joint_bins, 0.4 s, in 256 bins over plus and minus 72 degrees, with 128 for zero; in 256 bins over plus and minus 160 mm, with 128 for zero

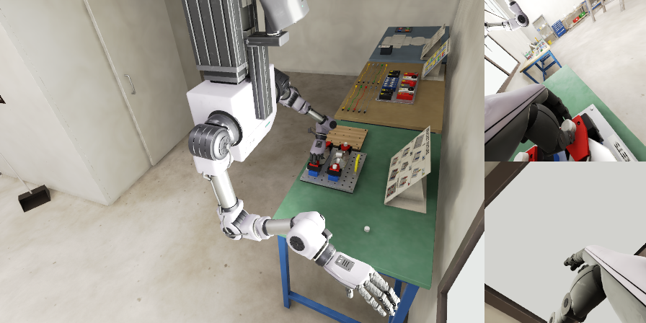R joints 0 0 120 -14 -52 5, 535 -312 404, 51 -19 -84, 85 -7 53, 96, tips 15 -12 123, 26 105 124, 5 106 125, -16 106 122, -40 102 103. L joints -28 54 65 104 -72 -134, 104 562 97, 0 -1 -100, 0 100 -1, 15, tips 14 -30 123, 22 -61 125, 5 -59 125, -12 -43 56, -28 -40 51. Torso joints 768. Base. Camera 518 -744 1152, -47 65 -60, 86 49 -13

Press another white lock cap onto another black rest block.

128 128 128 128 128 128 255 128 128 128 128 128 128 128 128 128 128 128 128 128 128 128 123 132 134 133 131 130 0 128 128 128 128 128 128 128 128 128 128 128 128 128 128 128 128 128 128 128
